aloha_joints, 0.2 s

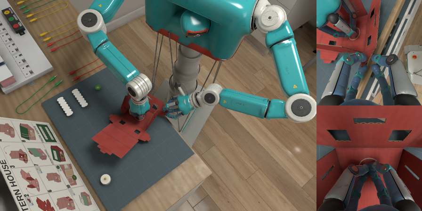R joints 77 19 -79 80 77 -80 32, 454 -13 22, 3 0 -100, 72 69 3, 0, tips 0 -4 123, 6 0 123, 0 4 123, -6 0 123. L joints 55 57 -82 127 30 -35 143, 382 79 39, 36 -65 -67, -79 -60 16, 17, tips 0 15 123, 16 0 123, 0 -15 123, -15 0 123. Torso joints 468. Base. Camera 848 268 1017, -42 -21 -88, -51 86 4
[0.953, 0.986, -1.423, 2.210, 0.530, -0.618, 2.502, 0.13, 0.000, 0.015, 0.123, 0.016, 0.000, 0.123, 0.000, -0.015, 0.123, -0.015, 0.000, 0.123, 1.347, 0.335, -1.387, 1.388, 1.342, -1.394, 0.561, 0.00, 0.000, -0.004, 0.123, 0.006, 0.000, 0.123, 0.000, 0.004, 0.123, -0.006, 0.000, 0.123, 0.468, 0.000, 0.000, 0.000]

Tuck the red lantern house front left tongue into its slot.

[1.004, 1.009, -1.488, 2.215, 0.456, -0.576, 2.327, 0.13, 0.000, 0.015, 0.123, 0.015, 0.000, 0.123, 0.000, -0.015, 0.124, -0.016, 0.000, 0.123, 1.336, 0.328, -1.397, 1.375, 1.335, -1.384, 0.557, 0.00, 0.000, 0.025, 0.098, -0.032, 0.000, 0.084, 0.000, -0.033, 0.084, 0.032, 0.000, 0.085, 0.468, 0.000, 0.000, 0.000]
